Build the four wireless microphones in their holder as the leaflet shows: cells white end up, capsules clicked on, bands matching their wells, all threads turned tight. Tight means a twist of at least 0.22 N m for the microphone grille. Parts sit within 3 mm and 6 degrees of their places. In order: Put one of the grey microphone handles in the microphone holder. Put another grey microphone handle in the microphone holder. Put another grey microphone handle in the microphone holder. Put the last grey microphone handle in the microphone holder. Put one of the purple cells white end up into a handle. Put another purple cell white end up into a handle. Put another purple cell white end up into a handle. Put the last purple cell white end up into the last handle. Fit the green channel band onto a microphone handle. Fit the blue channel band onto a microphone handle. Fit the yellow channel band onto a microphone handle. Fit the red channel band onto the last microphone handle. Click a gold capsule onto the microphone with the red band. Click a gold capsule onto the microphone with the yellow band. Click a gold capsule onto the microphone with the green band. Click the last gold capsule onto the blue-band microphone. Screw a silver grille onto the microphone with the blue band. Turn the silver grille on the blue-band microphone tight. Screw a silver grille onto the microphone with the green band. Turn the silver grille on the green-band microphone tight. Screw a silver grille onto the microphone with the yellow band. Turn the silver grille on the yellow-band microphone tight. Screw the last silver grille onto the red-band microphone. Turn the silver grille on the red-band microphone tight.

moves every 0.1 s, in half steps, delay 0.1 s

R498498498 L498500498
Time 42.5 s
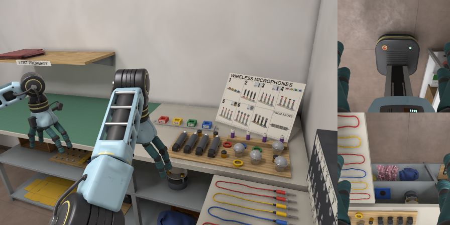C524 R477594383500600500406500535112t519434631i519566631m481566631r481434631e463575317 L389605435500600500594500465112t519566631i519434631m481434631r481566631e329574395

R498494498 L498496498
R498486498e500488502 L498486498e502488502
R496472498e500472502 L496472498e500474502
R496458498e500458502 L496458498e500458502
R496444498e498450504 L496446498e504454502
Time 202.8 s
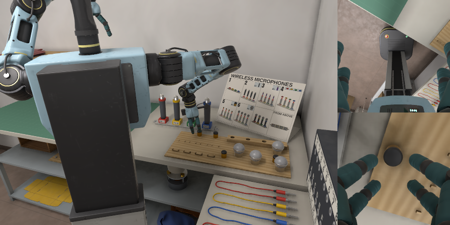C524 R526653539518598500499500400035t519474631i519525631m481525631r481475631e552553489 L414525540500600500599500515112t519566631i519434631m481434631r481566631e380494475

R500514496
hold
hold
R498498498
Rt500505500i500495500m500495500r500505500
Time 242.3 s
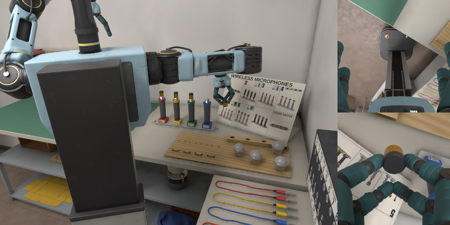C524 R560613541517598504402516509018t519483630i519518631m481504626r481494627e564547463 L414525540500600500599500515112t519566631i519434631m481434631r481566631e380493475

R427454596503482492500e461486596 Le502504504
R430458589503484492500e455480593
R439472576503486494500e457484579
R452494559504490496500
R468516537504492498500
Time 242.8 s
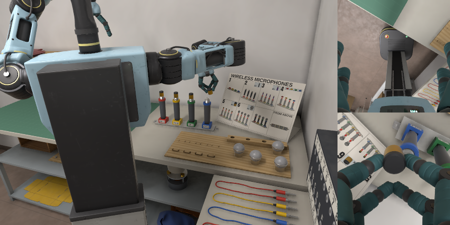C524 R545604562521597508402522497018t519483630i519518631m481504626r481494627e555544484 L414525540500600500599500515112t519566631i519434631m481434631r481566631e379493475

R483532516
R494532503
hold
hold
hold
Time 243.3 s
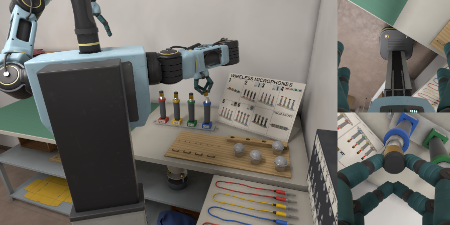C524 R541609567522597510403523493018t519483630i519518631m481504626r481494627e552545489 L414525540500600500599500515112t519566631i519434631m481434631r481566631e379493475

hold
R500500498t500529485i500457470m500473479r500528479
R504504496502500502500t500532482i500454465m500469475r500532475
R504506496502500504500i500453464m500469474r500533474
R504508496t500532481i500453463
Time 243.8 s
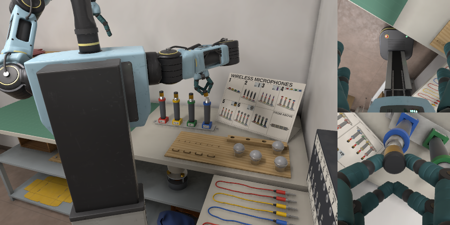C524 R541609567522597510403522494017t519484630i519517631m481504626r481494627e552545488 L414525540500600500599500515112t519566631i519434631m481434631r481566631e379493475

R502506498
R500506498
R500506498
R500506498
R500504498
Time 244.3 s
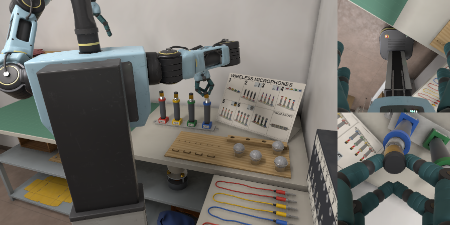C524 R542612567520597511402521494017t519484630i519517631m481504626r481494627e553546488 L414525540500600500599500515112t519566631i519434631m481434631r481566631e379493475

R500502498
R502500500
R506500501
R508498501497500506500
R510500501492500517500
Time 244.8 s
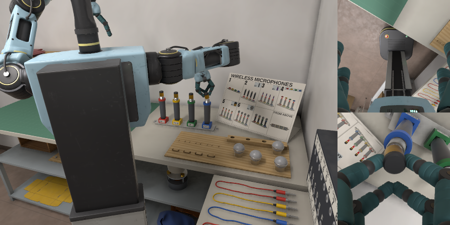C524 R543613567520597511402521494017t519484630i519517631m481504626r481494627e552546488 L414525540500600500599500515112t519566631i519434631m481434631r481566631e379493475

R508500501488500525500
R506502501489500529500
R504502502491500527500
R502504498492500521500
R498504496
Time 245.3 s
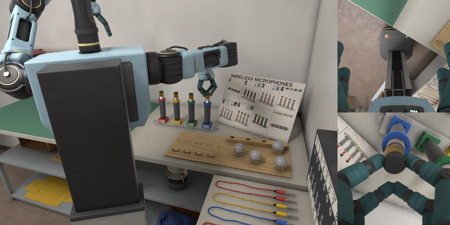C524 R544613568503600503400503493017t519484630i519517631m481504626r481494627e551547490 L414525540500600500599500515112t519566631i519434631m481434631r481566631e379493475

R496504496
R496506496
R496508496500500500500
R498510496
R498510496
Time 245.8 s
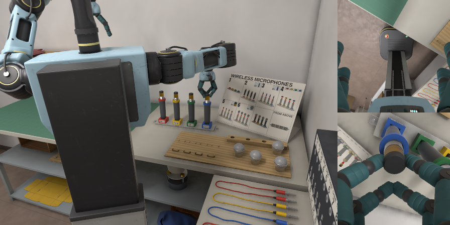C524 R544615568498600501400498493017t519484630i519517631m481504626r481494627e550548491 L414525540500600500599500515112t519566631i519434631m481434631r481566631e379493475

R500514498
R500520498t499531482i500453462r500532473
R500524498
R500528498t500532481i500454464
R502498500
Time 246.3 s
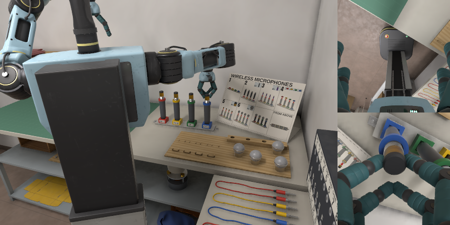C524 R544616568498600501400498493017t518484630i519517631m481504626r481494627e549548492 L413525539500600500599500515112t519566631i519434631m481434631r481566631e380493475

R502498500
hold
hold
hold
R498500496
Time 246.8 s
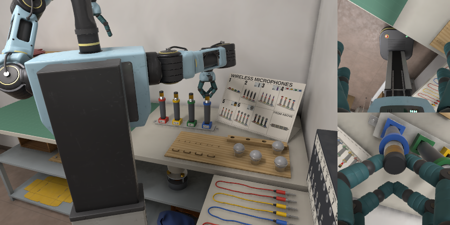C524 R544616568497600500400497493017t519484629i519518631m481504626r481494627e550548492 L414525540500600500599500515112t519566631i519434631m481434631r481566631e380493475

hold
hold
Rt500517493i500472487m500482489r500518489
Rt499500500i500500501m500501500r500501500
R498500496t500498500i500502500m500502500r500498500
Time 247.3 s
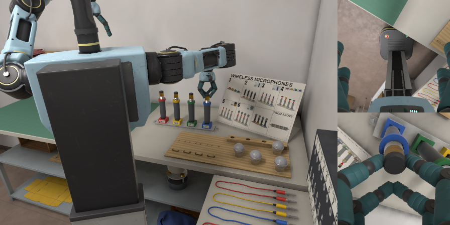C524 R544616568498600501400498493018t519484630i519518631m481504626r481494627e550548492 L414525540500600500599500515112t519566631i519434631m481434631r481566631e380493475

Rt500496500i500504500m500504500r500496500
Rt500493500i500506499m500511501r500489501
Rt500491501i500507499m500514503r500487503
Rt500495501i500503500m500514504r500488503
Rt500499501m500510503r500491502
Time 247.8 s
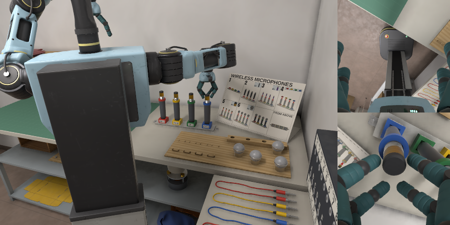C524 R544616568498600501400498493032t519476630i519524631m481514628r481485628e550548491 L414525540500600500599500515112t519566631i519434631m481434631r481566631e379493475

Rr500494501
Rm500504501r500496501
R500486498
R498468498
R498450496
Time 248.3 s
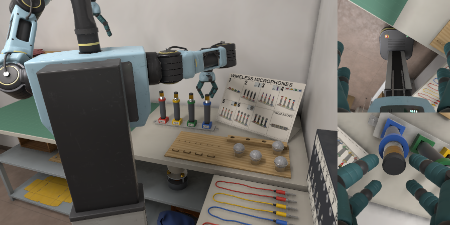C524 R544615568498600501400498493034t519475631i519525631m481524631r481476631e550548491 L414525540500600500599500515112t519566631i519434631m481434631r481566631e379493475

R499438492
R502444482500492500500t500499500m500501500
R507462465500480500500
R511486449498470500500i500501500m500501500r500499500
R514502436498464500500
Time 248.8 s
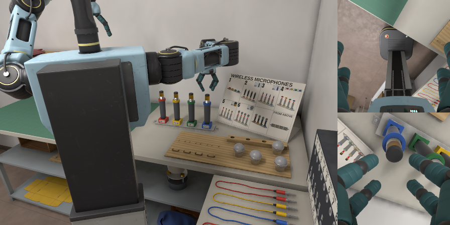C524 R545605565498600501401498488034t519475631i519525631m481525631r481475631e553545488 L414525540500600500599500515112t519566631i519434631m481434631r481566631e379493475

R515512428498460500500t500499500m500501500
R517518424500456500500r500499500
R516522422500454500500t500499500i500501500m500501500r500499500
R518524422500454500500m500501500r500499500
R518524422498454500500t500499500i500501500m500501500r500499500
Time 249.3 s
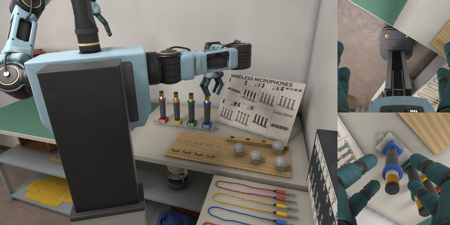C524 R549607550498600500409499458036t519474631i519526631m481526631r481474631e560546474 L414525540500600500599500515112t519566631i519434631m481434631r481566631e379493475

R518524420498454500500i500501500m500501500r500499500
R518524420498454500500t500499500i500501500m500501500r500499500
R518524422500454500500i500501500m500501500r500499500
R520524422500454500500t500499500i500501500m500501500r500499500
R523522423500454500500i500501500m500501500r500499500e503502433
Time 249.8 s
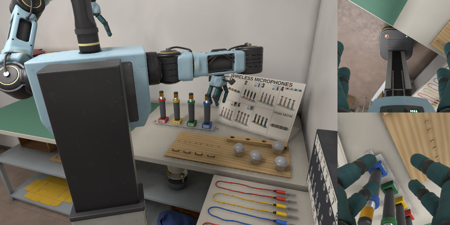C524 R553613533498600500430499429039t519473631i519527631m481527631r481473631e565547458 L414525540500600500599500515112t519566631i519434631m481434631r481566631e379493475

R527522425498454500500t500499500i500501500m500501500r500498500e502504436 Le506506503
R531520427498456500500i500501500m500501500r500499500e496504436
R533520428500456500500t500499500i500501500m500502500r500499500
R535520428500454500500i500501500m500501500r500499500
R539520430500454498500t500499500i500502500m500501500
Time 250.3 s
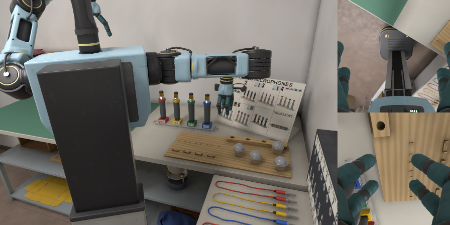C524 R560618517499600499459499409041t519471631i519528631m481528631r481472631e565547442 L414525540500600500599500515112t519566631i519434631m481434631r481566631e380493475

R542518432500454498500m500501500r500499500
R544516433500454500500t500499500r500499500
R546516433500454500500m500501500r500499500e487498451
R548516433500454500500t500499500i500501500m500501500r500498500e487502453
R548518433500454498500t500499500m500501500r500499500
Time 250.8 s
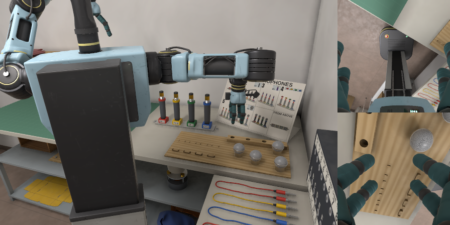C524 R570623502499600499494499400043t519470631i519530631m481529631r481471631e563545429 L414525540500600500599500515112t519566631i519434631m481434631r481566631e380493475

R548516435500456498500t500499500i500501500m500502500r500499500
R548518433500456500500t500499500r500499500
R548516433500454500500t500499500i500501500
R550516433500454500500t500499500i500501500r500499500e485500467
R550516435500454498500t500499500i500502500m500501500r500499500e485502469
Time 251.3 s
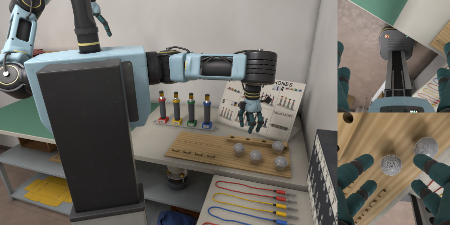C524 R581627488499600499529500404045t519469631i519531631m481531631r481469631e559544420 L414525540500600500599500515112t519566631i519434631m481434631r481566631e379493475

R548516435500454498500t500499500i500501500r500499500e485502471
R548516433500454500500t500499500i500502500m500501500r500498500e488502477
R548518433500454500500t500499500i500501500m500501500e488506477
R548518435502454500500t500499500i500501500
R546518435500456500500t500499500m500501500
